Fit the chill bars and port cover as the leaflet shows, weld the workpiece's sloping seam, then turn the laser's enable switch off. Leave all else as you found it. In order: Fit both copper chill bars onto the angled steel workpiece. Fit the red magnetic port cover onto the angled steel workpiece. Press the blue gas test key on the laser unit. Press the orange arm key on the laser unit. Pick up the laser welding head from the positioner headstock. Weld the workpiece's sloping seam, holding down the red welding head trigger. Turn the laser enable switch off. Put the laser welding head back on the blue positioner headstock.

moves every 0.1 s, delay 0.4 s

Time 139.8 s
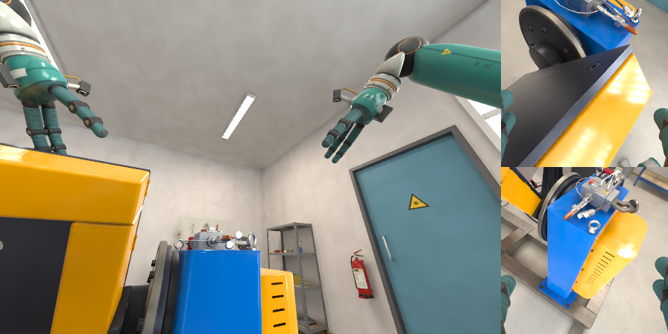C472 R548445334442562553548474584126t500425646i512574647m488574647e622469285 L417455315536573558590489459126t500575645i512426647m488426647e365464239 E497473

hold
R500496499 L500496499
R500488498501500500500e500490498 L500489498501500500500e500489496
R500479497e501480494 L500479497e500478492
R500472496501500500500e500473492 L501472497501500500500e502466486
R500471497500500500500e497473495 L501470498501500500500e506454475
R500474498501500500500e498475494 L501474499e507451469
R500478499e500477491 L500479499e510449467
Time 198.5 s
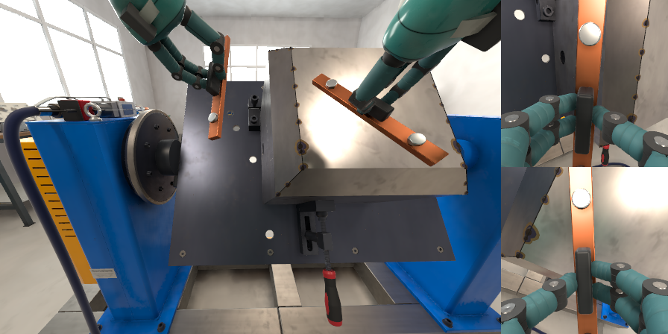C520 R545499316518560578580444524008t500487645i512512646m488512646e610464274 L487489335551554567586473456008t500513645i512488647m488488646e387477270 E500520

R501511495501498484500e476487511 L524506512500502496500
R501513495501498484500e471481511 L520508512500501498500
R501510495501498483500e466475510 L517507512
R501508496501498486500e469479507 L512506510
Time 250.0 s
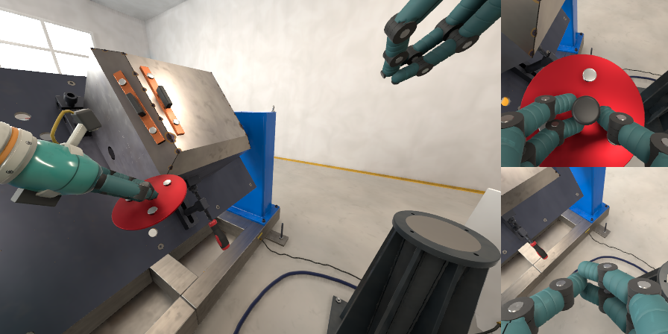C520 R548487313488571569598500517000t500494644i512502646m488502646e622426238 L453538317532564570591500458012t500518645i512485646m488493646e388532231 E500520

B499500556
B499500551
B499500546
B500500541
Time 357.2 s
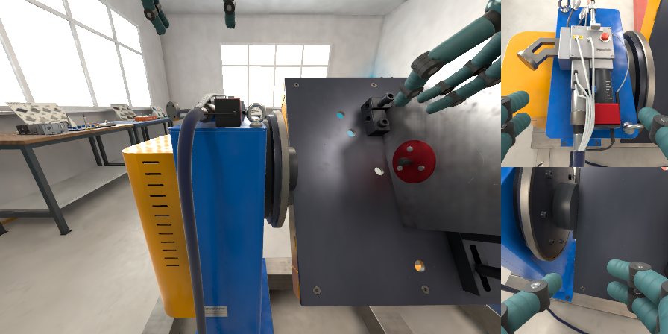C520 R561497317482573566597501525038t500472645i512528646m488528646e629435233 L477466340504578563600499496102t500560646i512441647m488441647e411456284 E500520

R454492501505500503500 L502508511498500497500t500503499i500497499m500499499
R454491501505500503500 L501508511498500497500
R454491501504501503500 L502508510497500497500m500497499
R455493501504501503500m500501500e457488525 L503509510497499497500i500498500
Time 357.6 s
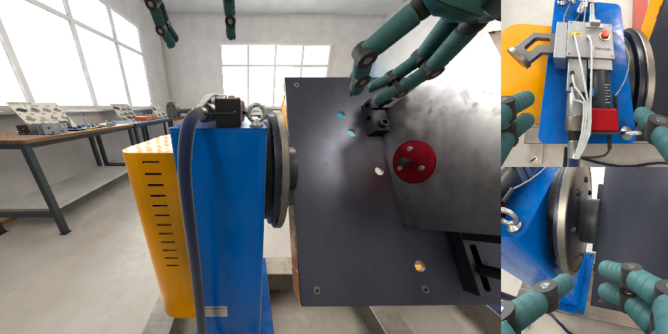C520 R541493318481567571597503523024t500480644i512522645m488521645e619428247 L478470344507580559600494497095t500557646i512445647m488444647e412456284 E500520

R456495500505501503500 L502508511497499497500
R459497499506501503500 L501508511497500497500
R463500497507501504500 L502508510498500497500
R467505495508501505500e463507520 L503508510498500497500
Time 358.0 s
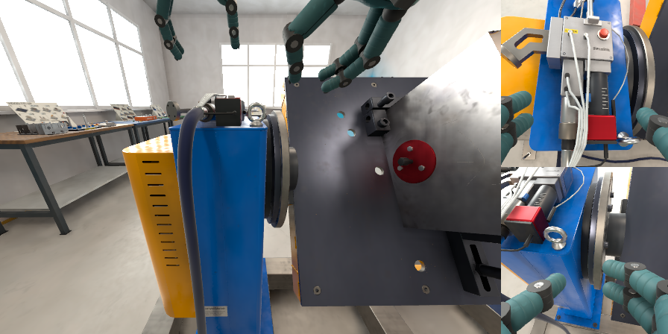C520 R520489318479562576597506523033t500474645i512525646m488525646e602422261 L479473349510583556599489497098t500558645i512443646m488443647e413458285 E500520

R471509494508501505500e462509518 L502508510497499497500
R472511493508501505500e461511517 L502508511497499497500
R473513493508501505500e460517517 L502510511497500497500
R473512493509501505500e460518515 L502508510497500497500
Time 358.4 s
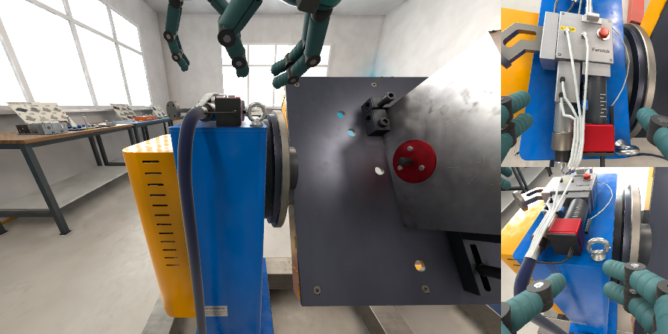C520 R503488317477553582597509522034t500474645i512525646m488525646e584420271 L480477353514584552599485499099t500558645i512442647m488443647e415461286 E500520

R474511492509501505500e460517511 L502506510498499497500
R479510493507501504500e467516508 L502507508498500498500
R485507496505501503500e477512505 L501505506498500499500
R493504498e488506502 L501502503
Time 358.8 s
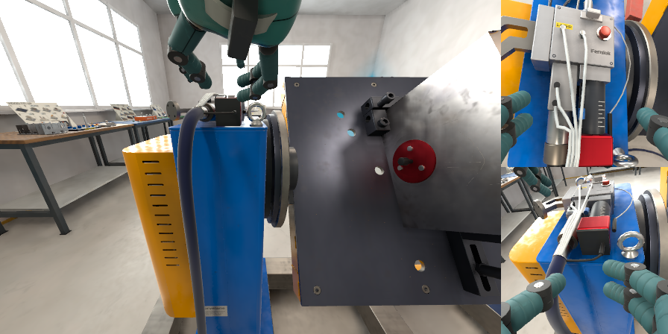C520 R491493315475541588597513521034t500474645i512525646m488525646e567426278 L481481358517586548598480500099t500558645i512442647m488443647e418463287 E500520

R498501499501500501500 L501500501
hold
hold
R498503509
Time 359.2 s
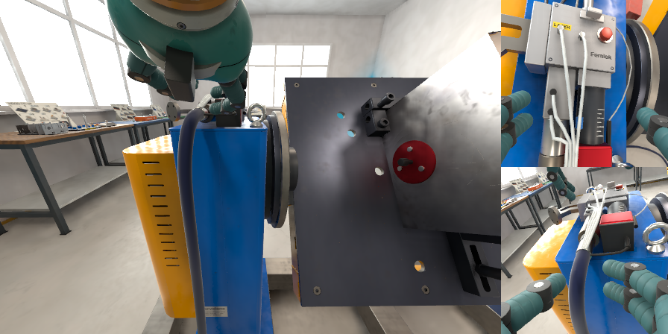C520 R482497312475531592596516521034t500474645i512525646m488525646e552433282 L482484361519587545598478502099t500558645i512442647m488443647e421464288 E500520

R496506518
R496507521
R496506520
R495506520499500499500
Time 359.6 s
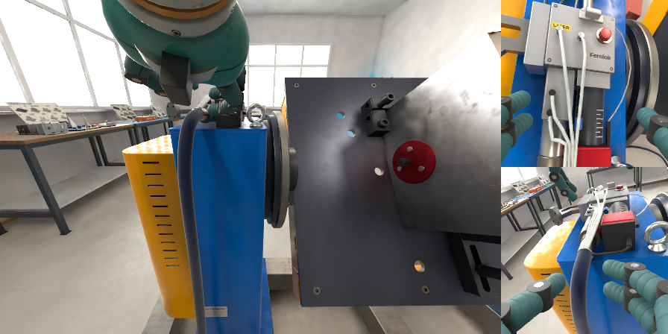C520 R482497312474531592596517521034t500474645i512525646m488525646e551433282 L482484361519587545598478501099t500558645i512442647m488443647e421464288 E500520

R495506519
R497504511500500500500
hold
R501500500
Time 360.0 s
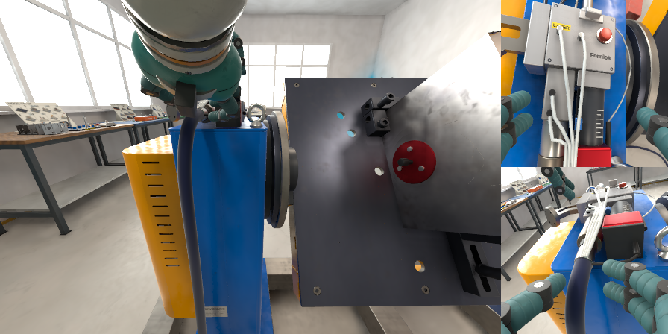C520 R480500321475531592596517521034t500474645i512525646m488525646e552436284 L482484361519587545598478502099t500558645i512442647m488443647e421464288 E500520

hold
R500500500
R499501499e496498499
R499503498
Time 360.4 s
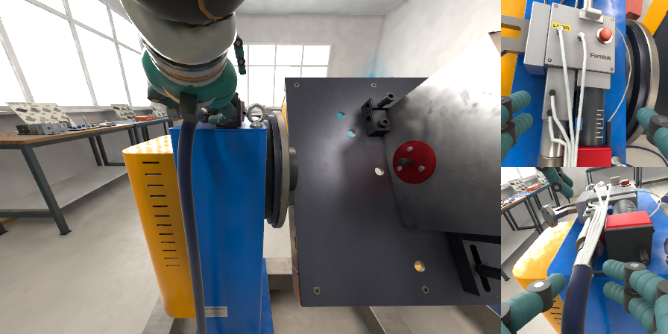C520 R479501325475531592596516521034t500474645i512525646m488525646e552438284 L482484361519587546598478502099t500558645i512442647m488443647e421464288 E500520

R500502498
hold
hold
hold
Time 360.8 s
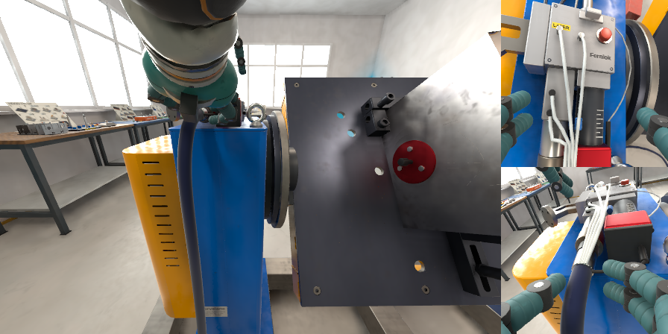C520 R479501325475531592596516521034t500474645i512525646m488525646e552438284 L482484361519587545598478502099t500558645i512442647m488443647e421464288 E500520

hold
R500501502
R499502504
R498502505
R498502505t500500501
R499503505
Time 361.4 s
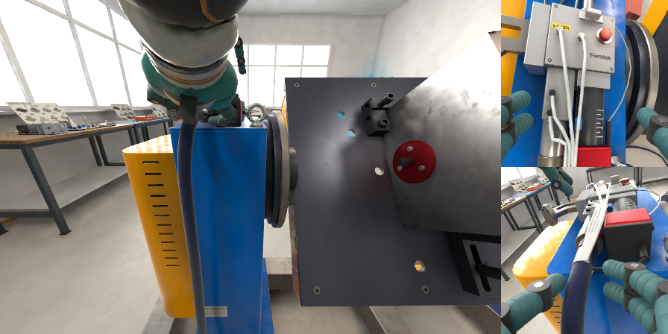C520 R479502325475531592596516521034t500474645i512525646m488525646e551438284 L482484361519587546598478502099t500558645i512442647m488443647e421464288 E500520

R500500500
Ri500502501
R500501500
Ri500502501
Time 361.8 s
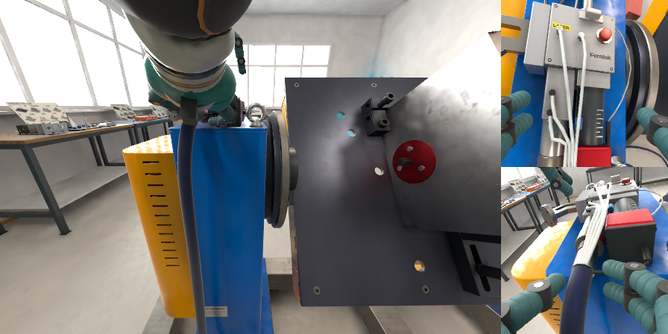C520 R479502327475531592596516521034t500473645i512525646m488525646e551439285 L482484361519587546598478502099t500558645i512442647m488443647e421464288 E500520

hold
R500501500i500503501
hold
R501499500
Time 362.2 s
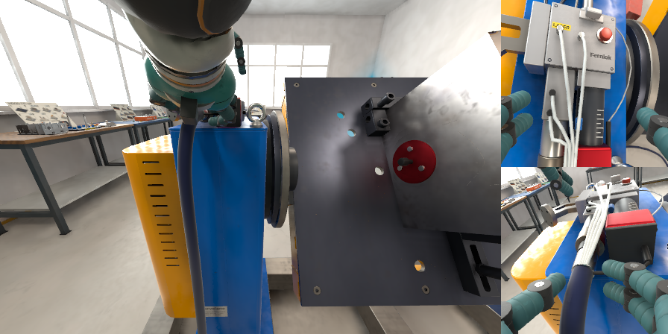C520 R479502327475531592596516521034t500473646i512524646m488525646e551439285 L482484361519587545598478502099t500558645i512442647m488443647e421464288 E500520

R501497500
R501496500
Ri500500499
hold
R499500500500501500500i500499500
hold
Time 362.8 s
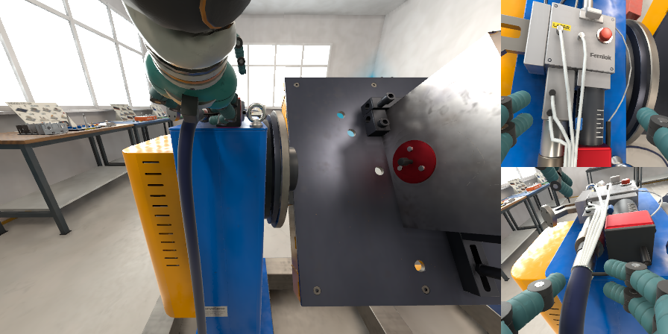C520 R479501327475531592596516521035t500473646i512527647m488525646e552438285 L482484361519587545598478502099t500558645i512442647m488443647e421464288 E500520

R500500500500500500500
hold
R500501502
R499502504
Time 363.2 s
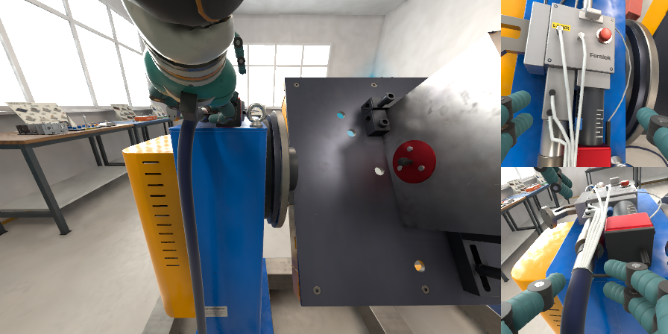C520 R479501327476531592597516520035t500473646i512526647m488525646e552438284 L482483361519587546598478502099t500558645i512442647m488443647e421464288 E500520

R499502505
R499501505
R499501505
R498502505
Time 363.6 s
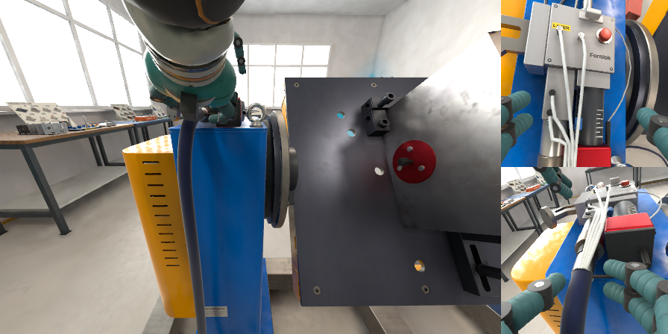C520 R479501327475531592597516520035t500473646i512526647m488525646e552438284 L482483361519587546598478502099t500558645i512442647m488443647e421464288 E500520

R498502505
R499501505
R499501504
R499502505
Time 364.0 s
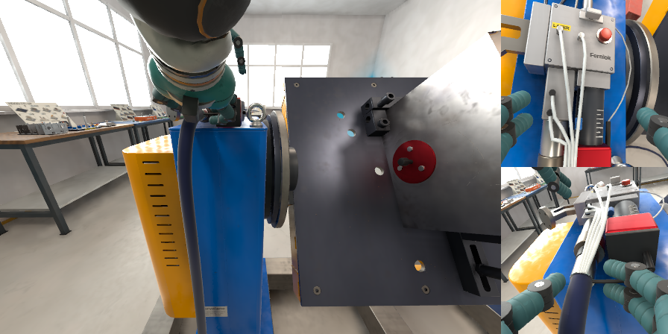C520 R478502329476531592597516520035t500473646i512526647m488525646e552439285 L482484361519587546598478502099t500558645i512442647m488443647e421464288 E500520

R498502505
R499502505
R499502503
Ri500499499
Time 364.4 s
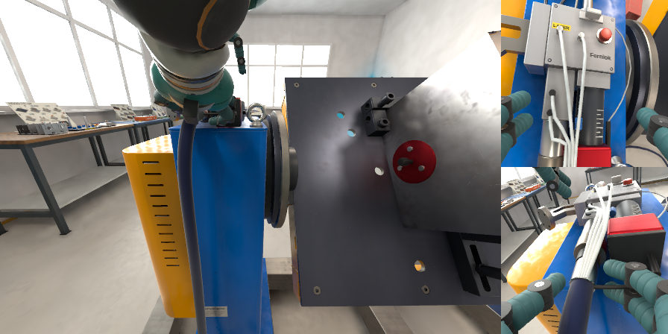C520 R478502331476531592597516520035t500473646i512526647m488525646e552440285 L482484361519587546598478502099t500558645i512442647m488443647e421464288 E500520

hold
hold
hold
hold
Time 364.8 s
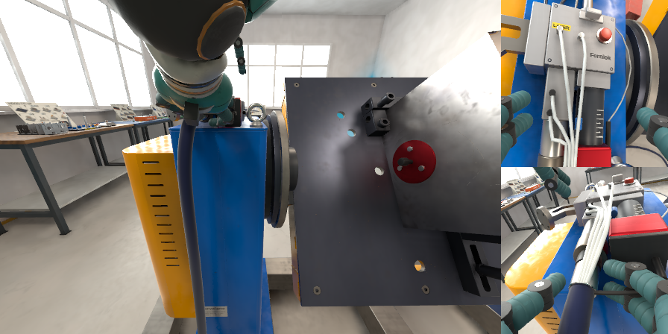C520 R477503333476531592597516520034t500473646i512525646m488525646e551441285 L482484361519587546598478502099t500558645i512442647m488443647e421464288 E500520

hold
Ri500501501
R499500500500500501500
hold
R500501500
Rt500503500i500497500m500498500
Rt500506500i500494500m500495500
Rt500506500
Rt500506500i500494500m500495500
Rt500506499i500494499m500495500
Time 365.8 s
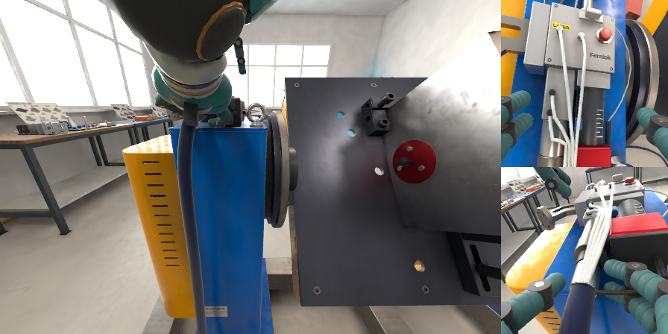C520 R477503333475531592596517520035t500474646i512526647m488525646e551441286 L482484361519587546598478502099t500558645i512442647m488443647e421464288 E500520

Rt500501499i500494499m500495500
Ri500499499m500495500
Rm500495500
Ri500499500m500495500
